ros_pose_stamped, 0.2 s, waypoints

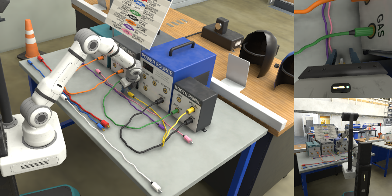R 593 271 18, -5 41 -91, 94 33 9, 41. Base. Camera 35 -1289 1162, 33 74 -59, 93 -36 7
pose: {position: {x: 0.5933, y: 0.2709, z: 0.0177}, orientation: {x: -0.559, y: -0.803, z: -0.155, w: 0.141}}
gripper: {position: 0.0409}
base: {forward: 0.0000, left: 0.0000, turn_left: 0.000}

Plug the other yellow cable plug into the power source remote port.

pose: {position: {x: 0.6012, y: 0.2484, z: 0.0174}, orientation: {x: -0.559, y: -0.803, z: -0.155, w: 0.140}}
